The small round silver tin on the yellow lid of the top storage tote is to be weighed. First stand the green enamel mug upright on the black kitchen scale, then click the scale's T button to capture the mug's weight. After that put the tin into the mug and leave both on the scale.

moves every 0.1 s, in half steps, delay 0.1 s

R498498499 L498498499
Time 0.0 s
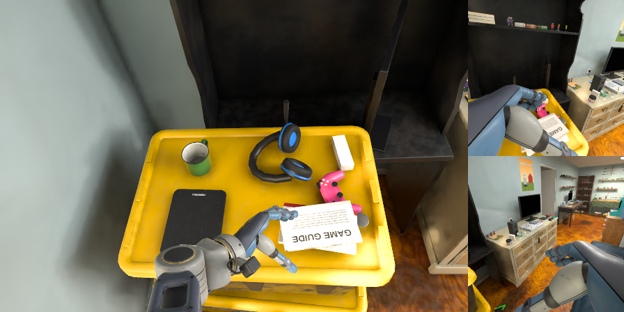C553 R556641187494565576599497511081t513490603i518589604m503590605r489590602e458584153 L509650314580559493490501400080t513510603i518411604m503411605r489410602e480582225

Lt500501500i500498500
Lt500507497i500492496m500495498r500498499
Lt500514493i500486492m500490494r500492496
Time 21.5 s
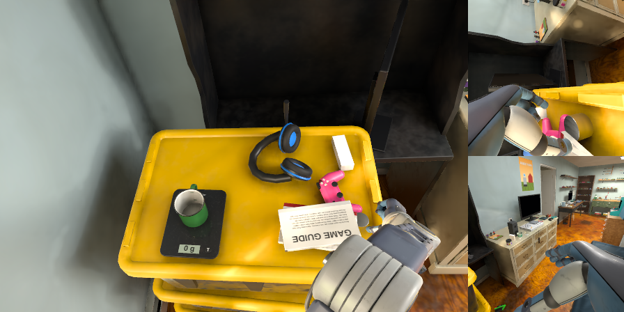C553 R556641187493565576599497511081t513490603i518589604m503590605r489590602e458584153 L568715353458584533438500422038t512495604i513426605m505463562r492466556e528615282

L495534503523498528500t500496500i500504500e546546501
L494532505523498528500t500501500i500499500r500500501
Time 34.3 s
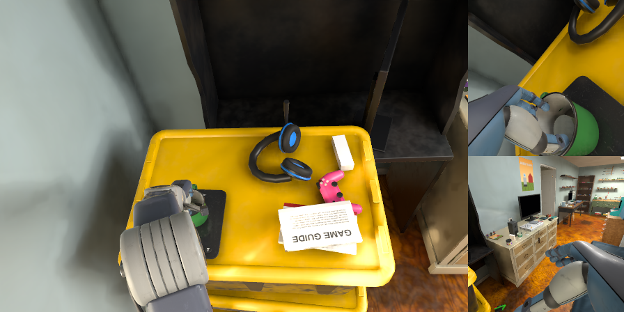C553 R556641187493565576599497511081t513490603i518589604m503590605r489590602e458585153 L444712372500600500499500400029t512489605i513432605m505463553r492464547e465609292

L498492499
L498478499
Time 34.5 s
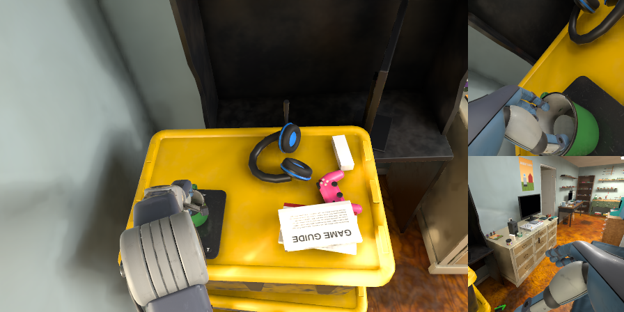C553 R556641187493565576599497511081t513490603i518589604m503590605r489590602e458585153 L444712372500600500499500400029t512489605i513432605m505464556r492465550e465609292

L499458498t500505500i500495500m500500503r500501502
L497438495m500500504r500501503
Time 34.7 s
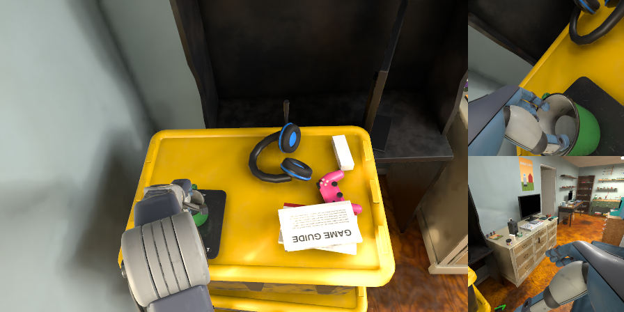C553 R556641187493565576599497511081t513490603i518589604m503590605r489590602e458585153 L444710372500600500499500400029t512490605i513432605m505464557r492465551e466608292

L490430478t500511500i500489500m500500504r500501503
L474434447t500510500i500490500r500500503
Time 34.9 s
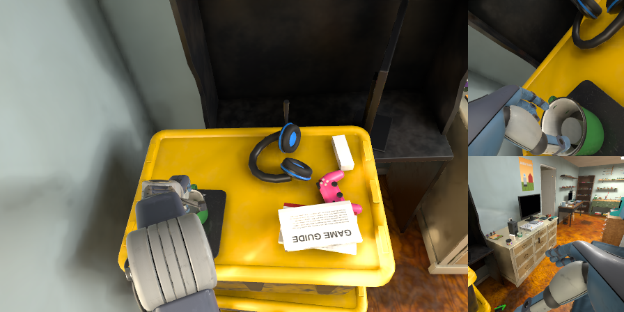C553 R556641187493565576599497511081t513490603i518589604m503590605r489590602e458585153 L444704371500600500499500400034t512493605i512429605m505464559r492466552e469605289

L460444424t500510500i500490500m500500502
L455454418t500510499i500491499
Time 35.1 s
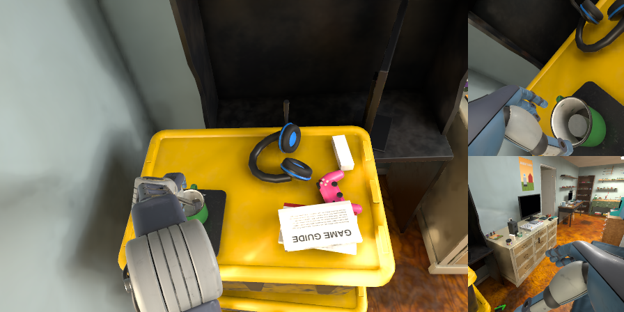C553 R556641187493565576599497511081t513490603i518589604m503590605r489590602e458585153 L441695364500600500499500400046t512501605i512420606m505464561r492466555e469598280

L463466429t501509498i501492498
L475476451t501506499
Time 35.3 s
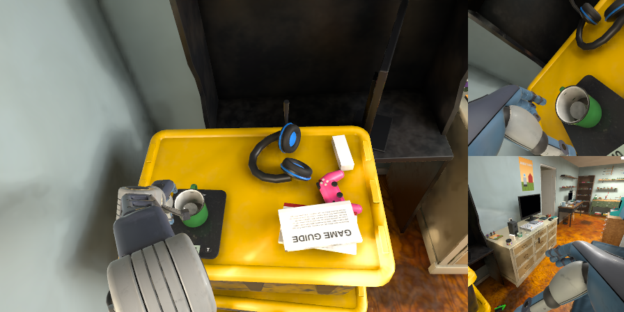C553 R556641187493565576599497511081t513490603i518589604m503590605r489590602e458585153 L437692357500600500499500400052t512505605i512416605m505464562r492466555e469596277

L485486473i500498499
hold
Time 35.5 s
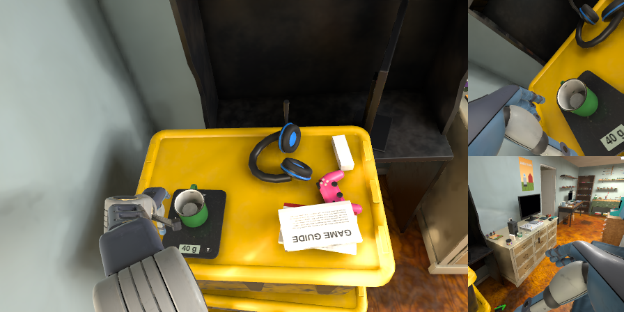C553 R556641187493565576599497511081t513490603i518589604m503590605r489590602e458585153 L435689352500600500499500400059t513510603i513413604m505464562r492466555e468593272

L497498497
Li500497499
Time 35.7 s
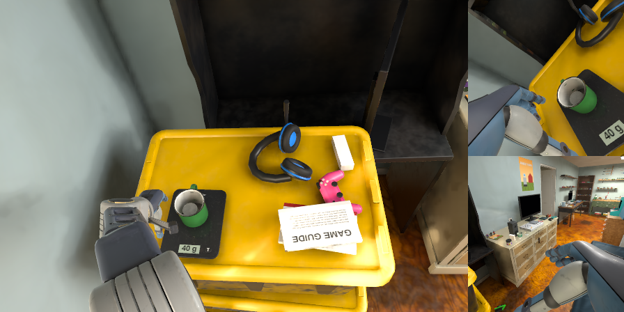C553 R556641187493565576599497511081t513490603i518589604m503590605r489590602e458585153 L434688350500600500499500400059t513511603i513415605m505464562r492466555e468593271

hold
hold
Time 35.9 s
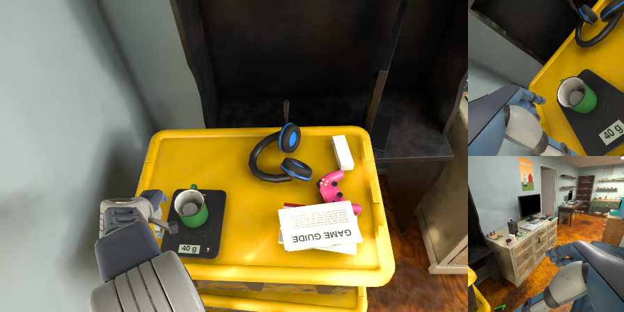C553 R556641187493565576599497511081t513490603i518589604m503590605r489590602e458585153 L434688350500600500499500400059t513511603i513414605m505464562r492466555e468593271

hold
hold
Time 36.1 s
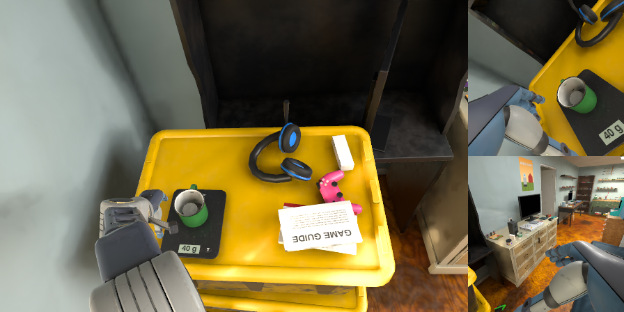C553 R556641187493565576599497511081t513490603i518589604m503590605r489590602e458585153 L434688350500600500499500400060t513511603i513412604m505464562r492466555e468593271

hold
hold
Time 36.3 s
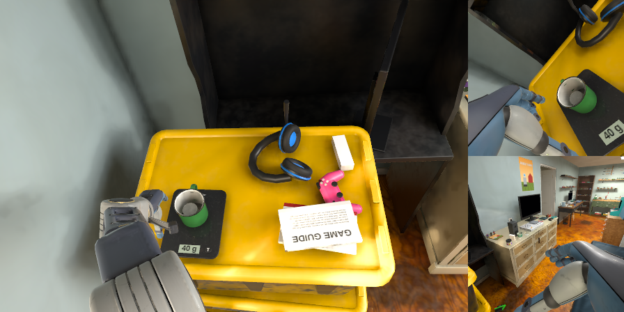C553 R556641187493565576599497511081t513490603i518589604m503590605r489590602e458585153 L434688350500600500499500400060t513511603i513412604m505464562r492466555e468593271

hold
hold
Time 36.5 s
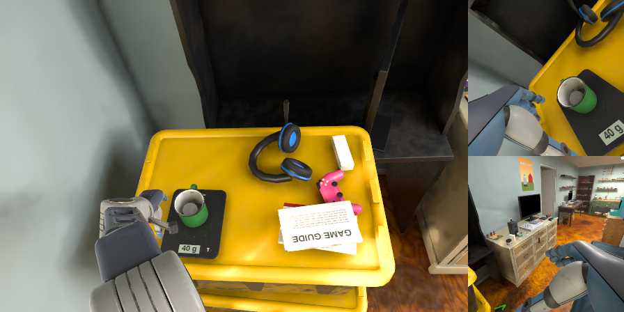C553 R556641187493565576599497511081t513490603i518589604m503590605r489590602e458585153 L434688350500600500499500400060t513511603i513412604m505464562r492466555e468593271

hold
hold
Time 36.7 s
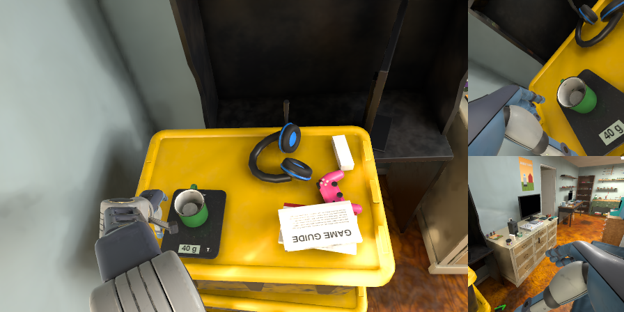C553 R556641187493565576599497511081t513490603i518589604m503590605r489590602e458585153 L434688350500600500499500400060t513511603i513412604m505464562r492466555e468593271

done
